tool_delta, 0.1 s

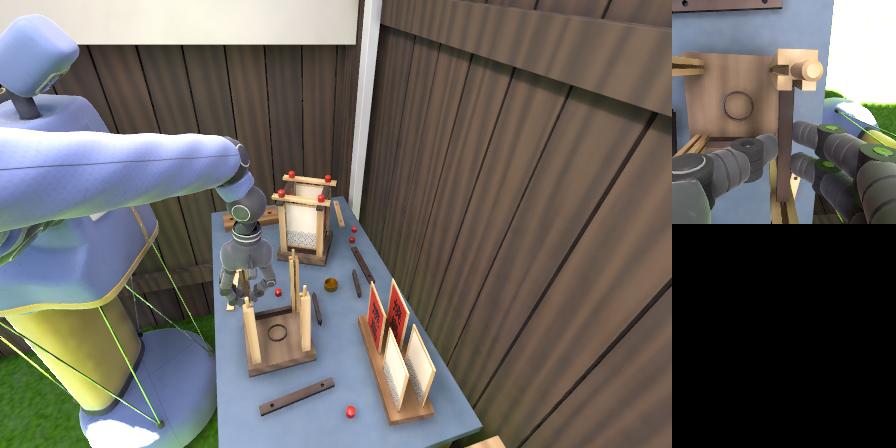R -186 635 549, -10 99 -3, -96 -10 -28, 7, tips 0 -15 176, 15 14 178, -15 15 178. Base. Camera 1626, 3 60 80, 100 -5 0

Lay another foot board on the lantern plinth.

R500496530497500500493t500509496i500493497m500494497
